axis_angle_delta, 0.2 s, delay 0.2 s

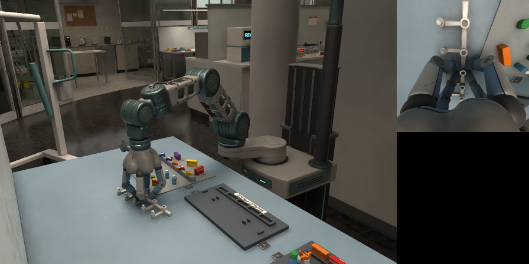R 653 103 16, 0 0 -100, -86 51 0, 16, tips 0 -17 156, 19 0 156, 0 18 156, -18 0 156. Base. Camera 928 916 502, -47 -82 -32, -86 51 -3

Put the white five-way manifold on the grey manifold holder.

position: 0.0 0.1 0.0; rotation: -0.16 0.26 -0.95 0.5; gripper: 2.3; thumb: 0.0 -0.3 0.0; index: 0.4 0.0 0.0; middle: 0.0 0.3 -0.1; ring: -0.4 0.0 0.0
